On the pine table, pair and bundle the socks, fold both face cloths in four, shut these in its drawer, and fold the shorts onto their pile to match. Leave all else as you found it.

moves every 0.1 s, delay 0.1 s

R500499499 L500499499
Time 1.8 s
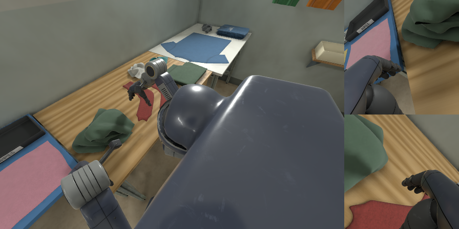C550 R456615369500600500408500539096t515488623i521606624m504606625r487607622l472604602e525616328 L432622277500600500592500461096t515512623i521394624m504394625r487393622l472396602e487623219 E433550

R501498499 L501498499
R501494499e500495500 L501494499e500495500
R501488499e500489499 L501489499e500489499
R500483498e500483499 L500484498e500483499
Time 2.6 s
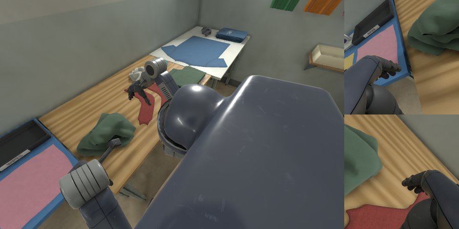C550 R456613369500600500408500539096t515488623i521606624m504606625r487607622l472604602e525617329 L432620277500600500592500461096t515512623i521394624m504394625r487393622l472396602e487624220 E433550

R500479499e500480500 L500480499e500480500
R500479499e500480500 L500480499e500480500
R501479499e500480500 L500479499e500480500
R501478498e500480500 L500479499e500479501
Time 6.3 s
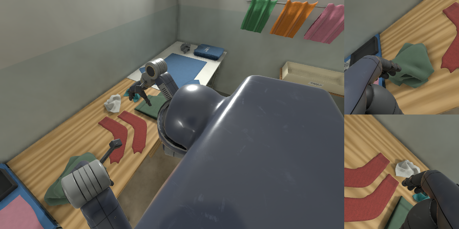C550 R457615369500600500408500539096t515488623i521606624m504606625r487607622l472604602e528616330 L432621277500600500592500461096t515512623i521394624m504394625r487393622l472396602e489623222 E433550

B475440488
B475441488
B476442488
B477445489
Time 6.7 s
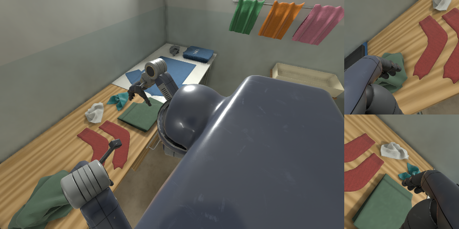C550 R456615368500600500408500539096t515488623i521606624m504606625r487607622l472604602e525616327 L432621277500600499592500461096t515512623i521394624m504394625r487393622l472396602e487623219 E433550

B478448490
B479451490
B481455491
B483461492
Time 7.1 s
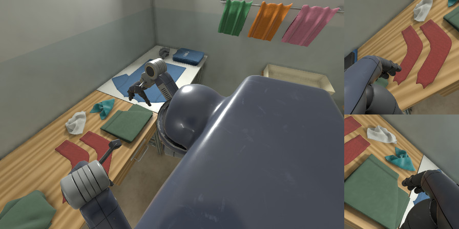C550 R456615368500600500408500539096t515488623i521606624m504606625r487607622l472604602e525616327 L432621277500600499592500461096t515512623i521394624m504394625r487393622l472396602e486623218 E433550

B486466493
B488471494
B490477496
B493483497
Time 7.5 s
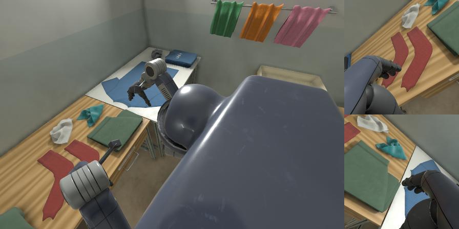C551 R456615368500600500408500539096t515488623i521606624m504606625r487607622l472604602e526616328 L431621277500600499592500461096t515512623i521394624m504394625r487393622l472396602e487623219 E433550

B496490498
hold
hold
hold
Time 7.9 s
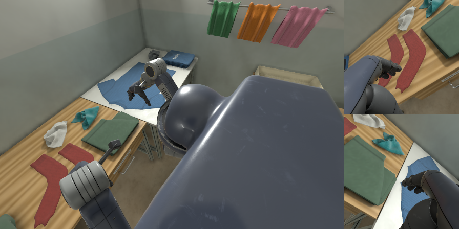C551 R456615368500600500408500539096t515488623i521606624m504606625r487607622l472604602e524616327 L431621277500600499592500461096t515512623i521394624m504394625r487393622l472396602e486623218 E433550

hold
hold
hold
hold
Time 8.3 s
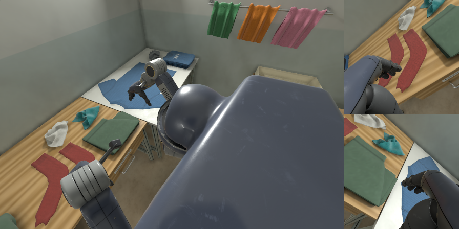C550 R457615369500600500408500539096t515488623i521606624m504606625r487607622l472604602e526616328 L432621277500600500592500461096t515512623i521394624m504394625r487393622l472396602e487623219 E433550

hold
hold
E507500
R501499499 E527499
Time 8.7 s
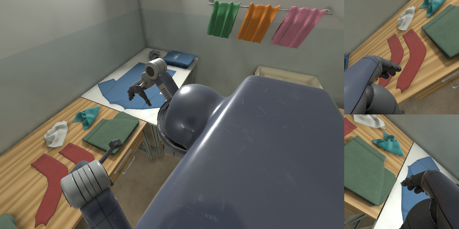C550 R456615368500600500408500539096t515488623i521606624m504606625r487607622l472604602e525616328 L432621277500600500592500461096t515512623i521394624m504394625r487393622l472396602e487623219 E433550

E558498
E590498
E618497
E636497
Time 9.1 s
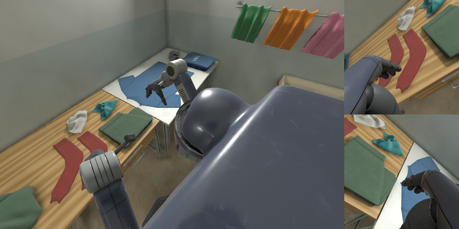C550 R486615375500600500418500557096t515488623i521606624m504606625r487607622l472604602e545617320 L443621290500600500582500443096t515512623i521394624m504394625r487393622l472396602e484623222 E445550

E643496
E638496
E621497
E595498
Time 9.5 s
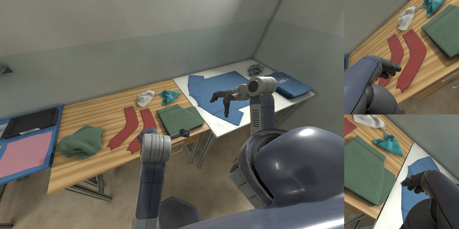C549 R580615351500600500472500596096t515488623i521606624m504606625r487607622l472604602e591617272 L493622313500600500528500404096t515512623i521394624m504394625r487393622l472396602e482624234 E484549

E561499
hold
hold
hold
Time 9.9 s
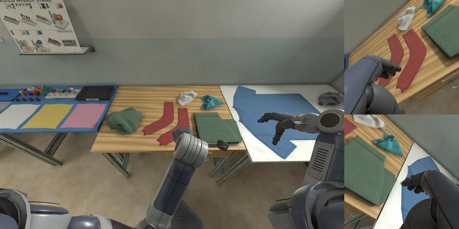C549 R609615326500600500499500600096t515488623i521606624m504606625r487607622l472604602e599617246 L515622312500600500501500400096t515512623i521394624m504394625r487393622l472396602e484624238 E500549

hold
hold
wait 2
B504500500
B513500500
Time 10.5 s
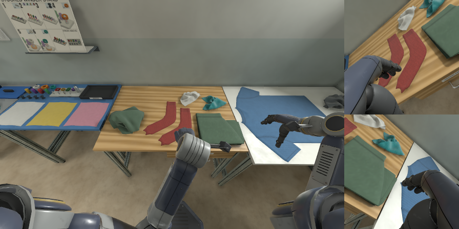C549 R610615325500600500500500600096t515488623i521606624m504606625r487607622l472604602e599617246 L516622312500600500501500400096t515512623i521394624m504394625r487393622l472396602e484624238 E500549

B525501500
B536501500
B545501500
B550501499
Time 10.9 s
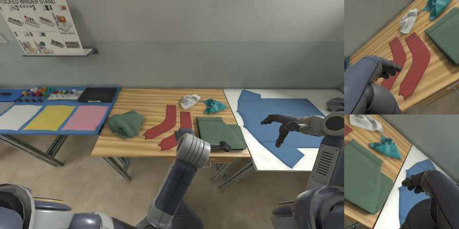C548 R610615326500600500500500600096t515488623i521606624m504606625r487607622l472604602e599617245 L516622312500600500501500400096t515512623i521394624m504394625r487393622l472396602e484624237 E500549

L500500501 B553501499
B552501500
B549501500
B543501500
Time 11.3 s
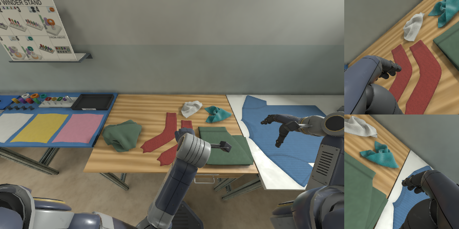C549 R610615325500600500500500600096t515488623i521606624m504606625r487607622l472604602e599617245 L516622311500600500501500400096t515512623i521394624m504394625r487393622l472396602e484624238 E500549

B535501500
B525501500
B513500500
hold
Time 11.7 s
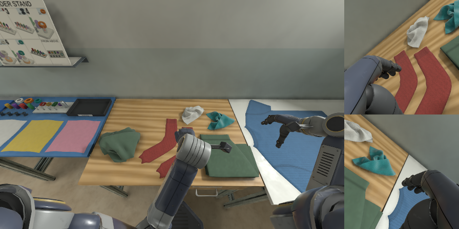C549 R610615324500600500500500600096t515488623i521606624m504606625r487607622l472604602e599617243 L516622310500600499501499400096t515512623i521394624m504394625r487393622l472396602e484624236 E500549

hold
hold
hold
hold
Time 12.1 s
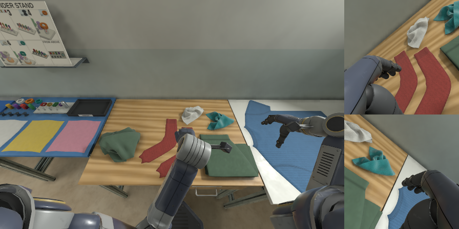C549 R610615325500600500500500600096t515488623i521606624m504606625r487607622l472604602e599617246 L516622312500600500500500400096t515512623i521394624m504394625r487393622l472396602e484624239 E500549

hold
hold
L499499497
hold
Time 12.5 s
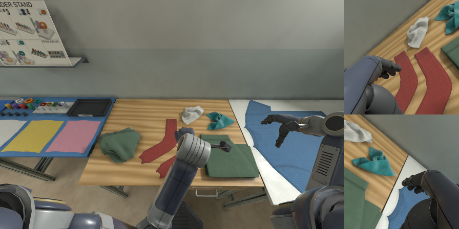C549 R610615325500600500500500600096t515488623i521606624m504606625r487607622l472604602e599617245 L516622311500600500501500400096t515512623i521394624m504394625r487393622l472396602e484624238 E500549

hold
R499501500 L499501500
R499506500e500506500 L499506500e501506500
R499512499e501513500 L499512499e501513500
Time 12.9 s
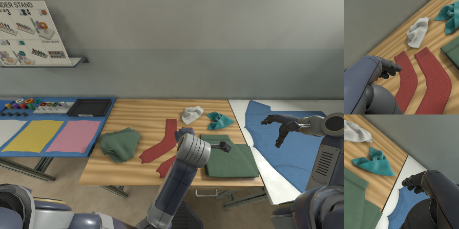C549 R610615325500600500500500600096t515488623i521606624m504606625r487607622l472604602e599617246 L516622312500600500501500400096t515512623i521394624m504394625r487393622l472396602e484624238 E500549

R499517498e501518500 L499518498e501518500
R499521499e499521500 L499522499e498521500
R499525499e496523499 L499525499e496522500
R498522499e498522499 L499522499e498521500
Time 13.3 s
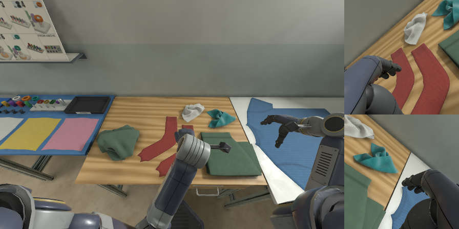C549 R610616325500600500500500600096t515488623i521606624m504606625r487607622l472604602e598616245 L516623312499600500501500400096t515512623i521394624m504394625r487393622l472396602e483623238 E500549

R498519499e500520500 L499519499e501520500
R499518499e501520501 L499519499e501519500
R499518499e500520501 L499519499e501520500
R499519499e501520500 L499519499e501520500
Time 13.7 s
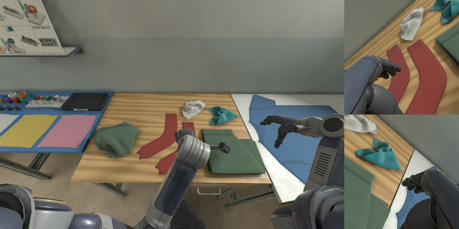C549 R610617325500600500500500600096t515488623i521606624m504606625r487607622l472604602e598617245 L516624312500600500501500400096t515512623i521394624m504394625r487393622l472396602e483623238 E500549

R499520499e500520500 L499520499e500520500
R499519499e500520500 L499520499e500520500
R499518499e501519500 L499519499e501520500
R499518499e501520500 L499519499e501520501
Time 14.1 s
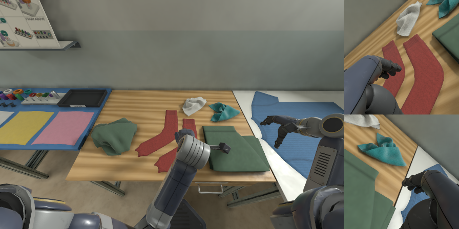C549 R610617325500600500500500600096t515488623i521606624m504606625r487607622l472604602e598618245 L516624312500600500500500400096t515512623i521394624m504394625r487393622l472396602e483624238 E500549

R499519499e500520500 L499519499e501520501
R499517499e501519501 L499518499e502519500
R499512499e505516502 L499512499e506516501
R499505499e504508502 L499505499e505509501
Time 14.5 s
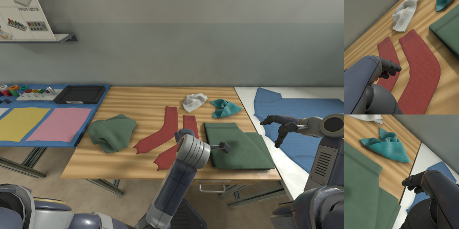C549 R610616325500600500500500600096t515488623i521606624m504606625r487607622l472604602e598617245 L516623312499600500501500400096t515512623i521394624m504394625r487393622l472396602e483623238 E500549

hold
hold
hold
hold
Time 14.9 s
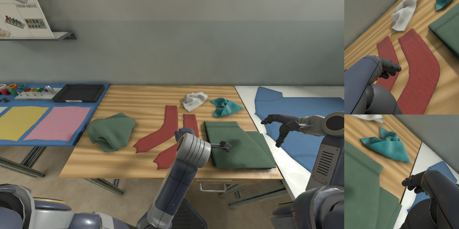C549 R610615325500600500500500600096t515488623i521606624m504606625r487607622l472604602e599617246 L516622312500600500501500400096t515512623i521394624m504394625r487393622l472396602e484624238 E500549

R491500504t500501501i500499501m500498500r500498500l500499501 L497500499500502500500t500499500i500501500m500502500r500502500l500501501
R481500511t500510501i500490501m500490500r500490500l500493504 L493500499500505500500t500490501i500510501m500510500r500510500l500507504
R468500519t500512501i500487501m500488500r500488500l500492504 L488500498500507500500t500489501i500513501m500512500r500512500l500508504
R458500524t500515501i500487500m500488500r500488500l501492504 L485501498500510500500t500485501i500514501m500512500r500512500l501508504
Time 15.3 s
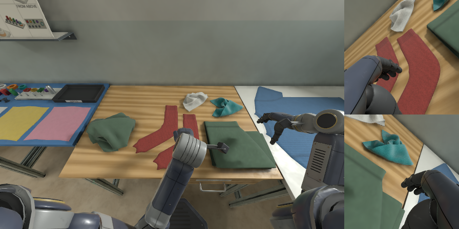C549 R604615329500600500500500600090t515494624i521599625m504600625r488600622l472600605e599617248 L514622312499600500495500400091t515506624i521401625m504400625r488400622l472400605e483624239 E500549

R453501527t500513500i500488500m500488500r500488500l501491503 L484501498500512500500t500487500i500512500m500512500r500512500l501509503
R453501528t500512500i500488500m500488500r500488500l500492503e498496525 L484501497500512499500t500488500i500511500m500512500r500512500l500508503
R455502527t500512500i500488500m500488500r500488500l500490502e499494525 L485502497500512499500t500488500i500510500m500512500r500512500l500509502
R457503525t500511500i500490500m500488500r500488500l500487501 L485503497500512500500t500489500i500510500m500512500r500512500l500513501
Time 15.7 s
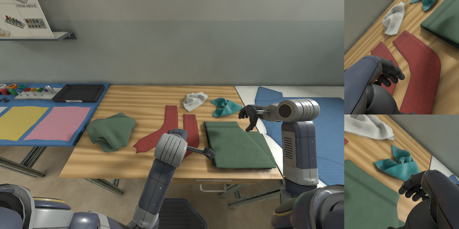C549 R581616342500600500500500600055t515512624i521581625m504583625r488583622l472588609e597616261 L507623310500600500475500403056t515489624i521418626m504417625r488417622l472412609e475628239 E500549

R458503524i500497500m500499500r500494500l500492500 L486503497500512500500i500503500m500501500r500505500l500508500
R460503523t500499500i500498500m500498500l500500499 L486503497500512500500t500501500i500503500m500502500r500502500l500500499
R462504522t500501500i500498500m500498500r500498500l500498500 L487503498500512500500t500501500i500502500m500501500r500502500l500502500
R464504521t501514498i500491499m500493499l500497500 L488504498500512500500t501487498i500509499m500507499
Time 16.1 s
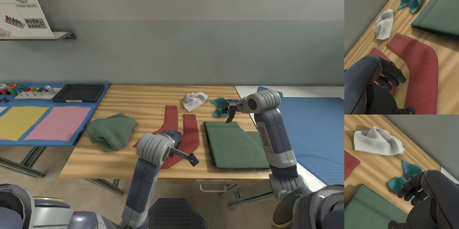C549 R566618352500600500500500600045t515517624i521576625m504579625r488577622l472581609e595614270 L502624310500600500460500409046t515483624i521423626m504421625r488423622l472419609e470630240 E500549

R466505519t500502500i500499500m500497500 L489504497500512500500t500497500i500502500m500503500
R469505518t500507499i500496500m500497500e491493521 L489504497500512500500t500492499i500504499m500503500
R471505517t499494501i500503501m500501501e491493519 L490505498500512500500t499505500i500497500m500499500
R473506515i500502500e489494517 L491505498500512499500t500504500
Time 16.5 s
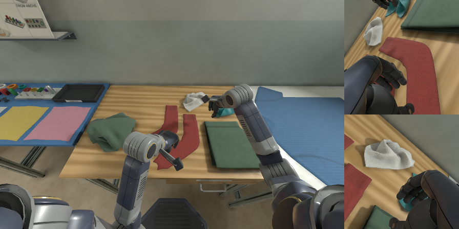C549 R551620361500600500500500600033t515524624i521571625m504574625r488575622l472577609e591611280 L497626309499600500443500418034t515476624i521429625m504426625r488425622l472423610e465631241 E500549

R475507513m500501500 L492505498500512499500m500499500
R477506512t500498500 L493506497500512500500
R480506510 L495506497500512500500
R483507509501501500500 L496506498500511500500
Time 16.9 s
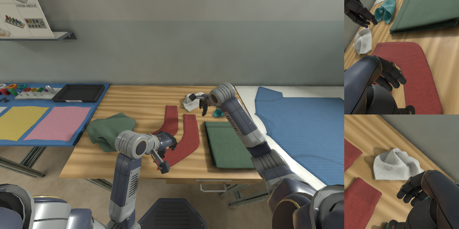C549 R541623367500600500500500600040t515520625i521574625m504574625r488575622l472577609e586609287 L494629308500600500428500430040t515481624i521426625m504425625r488425622l472423610e461632241 E500549

R484509508 L496507498500508500500
R485511507 L496508498500506500500
R486513507 L496510497500505500500
R487515506500500500500 L497511497500505500500
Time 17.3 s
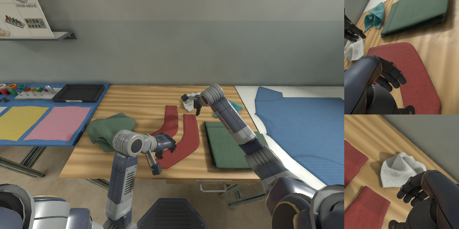C549 R534628371500600500501500600040t515519624i521574625m504574625r488575622l472577609e581609290 L493632308500600500420500439040t515481624i521426625m504425625r488425622l472423610e458633240 E500549

R489517505 L498512498500505500500
R490519505 L498514498500505500500
R492520503e496503500 L498514498500505500500
R494519502 L498513498500505499500
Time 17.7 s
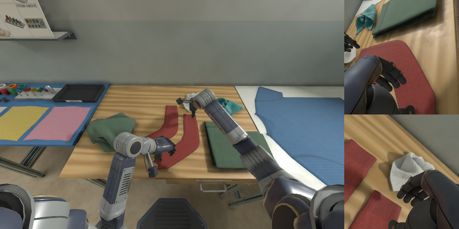C549 R529636374500600500501500600040t515519624i521574625m504574625r488575622l472577609e578610291 L492638307500600500416499446040t515481624i521426625m504425625r488425622l472423610e450633238 E500549

R497514501 L499510498500503499500
R497509500 L500507499500502500500
R499504499
hold
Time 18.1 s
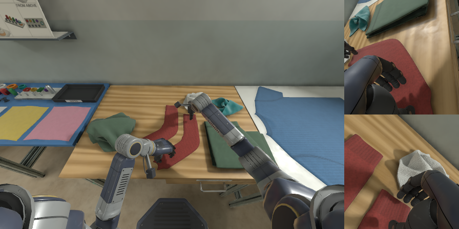C549 R528642375500600500501500600040t515519624i521574625m504574625r488575622l472577609e577611290 L492642307500600499413500450040t515481624i521426625m504425625r488425622l472423610e446633237 E500549

hold
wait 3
L499500498
R500499498
hold
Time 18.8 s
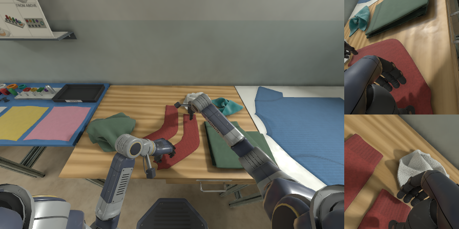C549 R528642374500600500501500600040t515519624i521574625m504574625r488575622l472577609e577611290 L492642307500600499413500450040t515481624i521426625m504425625r488425622l472423610e445633237 E500549

R500499499 L500499499
hold
L500500499
R500501499 L500502499
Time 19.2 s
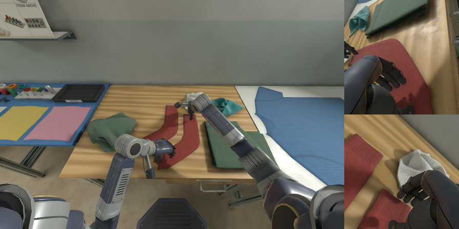C549 R528642374500600500501500600040t515519624i521574625m504574625r488575622l472577609e577612290 L492642306500600499413500450040t515481624i521426625m504425625r488425622l472423610e445633237 E500549

R500503499 L500504499
R500506499 L500506499
R500508499 L500508499
R499507499 L500507499
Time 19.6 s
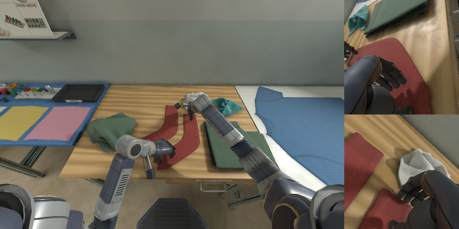C549 R528644374500600500501500600040t515519624i521574625m504574625r488575622l472577609e577612289 L492644307500600499413500450040t515481624i521426625m504425625r488425622l472423610e443633237 E500549

R499504500 L500505499
R500502499
hold
L499500499
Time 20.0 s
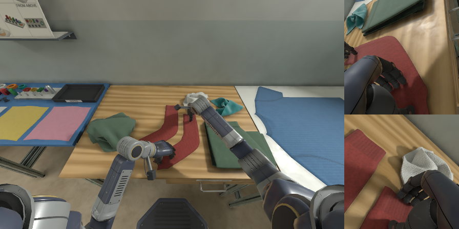C549 R528646374500600500500500600040t515519624i521574625m504574625r488575622l472577609e576613288 L492646307500600499413500450040t515481624i521426625m504425625r488425622l472423610e440633236 E500549

Lm500501500
L500500499
R500502499 L500502499
R500503499 L500503499
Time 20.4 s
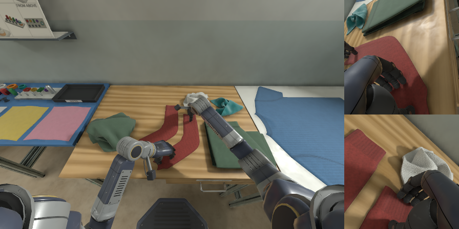C549 R528646374500600500500500600040t515519624i521574625m504574625r488575622l472577609e576613288 L492646307500600500413500450040t515481624i521426625m504426625r488425622l472423610e440633236 E500549

R500503499
Rt501500500i500501500
Lt500500501m500500501
hold
Ri500501501 Li500499501
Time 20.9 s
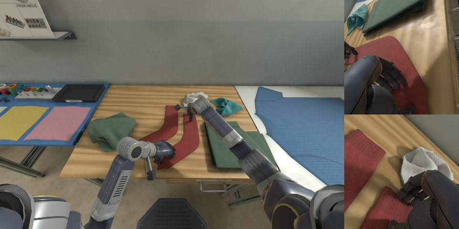C549 R528646375500600500500500600040t515519624i521574625m504574625r488575622l472577609e576613289 L492646307501600500413500450040t515481625i521426625m504426625r488425622l472423610e439633236 E500549

Rt500504500i500497500m500496500r500495500l500496500 Lt500496500i500503500m500504500r500504500l500502500
Rt500505500i500495500l500495500 Lt500494500i500505500m500505500r500505500l500503500
Ri500495500m500495500r500495500l500495500 Li500506500m500505500r500505500l500504500
Rt500505500i500495500m500496500r500495500l500495500 Lt500494500i500505500m500505500r500505500l500503500
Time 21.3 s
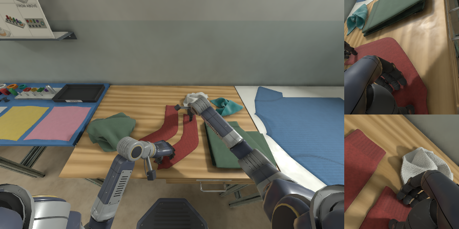C549 R528646375500600501500499600034t515522624i521571625m504571625r488570622l472573609e576613289 L492646307500600500413500450034t515478625i521429625m504429625r488429622l472425610e440633236 E500549

Rt500505500i500495500m500496500r500495500l500495500 Lt500494500i500505500m500505500r500505500l500504500
Rt500505500i500495500m500496500r500495500l500495500 Lt500494500i500506500m500505500r500505500l500504500
Rt500505500i500495500m500496500r500495500l500495500 Lt500494500i500505500m500505500r500505500l500504500
Rt500506500i500495500m500496501r500495500l500495500 Lt500494500i500506500m500505500r500505500l500505500
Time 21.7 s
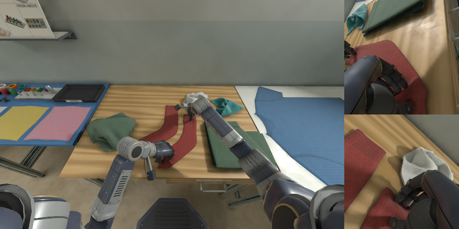C549 R528646375500600500500500600025t515525625i521565625m504565625r488564622l472566609e576613289 L492646307500600500413500450022t514472625i521436626m504436625r488436622l472430610e440633236 E500549

Rt500506500i500495500m500496501r500495500l500494500 Lt501493500i500506500m500505500r500505500l500505500
Rt500507499i500495500m500495500r500494500l500494500 Lt501493500i500506500m500505500r500505500l500506500
Rt500507500i500494500m500494500r500494500l501494500 Lt501493499i500507499m500505500r500505500l500506500
Rt500507500i500494500m500495500r500494500l501494500 Lt500493499i500507499m500505500r500505500l500506500
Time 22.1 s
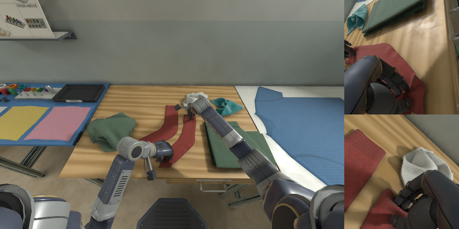C549 R528646375500600500500500600016t515529625i521560626m504560625r488558622l472560609e576613289 L492646307500600500413500450011t515466625i521441626m504441626r488441622l472436610e440633236 E500549

Rt500507500i500494500m500495500r500494500l500494500 Lt500493499i500507499m500506499r500505500l500506500
Rt500503499i500494500m500495500r500494500l500495500 Li500506500m500505500r500506500l501506500
Ri500494500m500495500r500494500l500494500 Lt500495500i500506500m500505500r500506500l501506500
Ri500493499m500495500 Lt500493500i500501499m500505500r500506500l500506499
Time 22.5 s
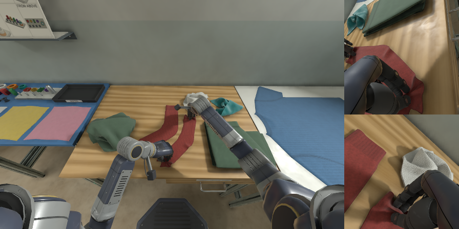C549 R528646375500600500500500600006t515531625i521553626m504553626r487549622l472552610e576613289 L492646307501600500413501450000t515462625i521446627m504447626r487449622l473445610e440633236 E500549

Ri500494498m500495500 Lt500492500i500500499m500506500l500506499
Rm500495500 Lt501491497i500508498m500503499
Rt501516495i499494497m500498498 Lt503476490i499516494m501508496
Rt503529489i498487494m500496496 Lt505463483i498520491m501512494
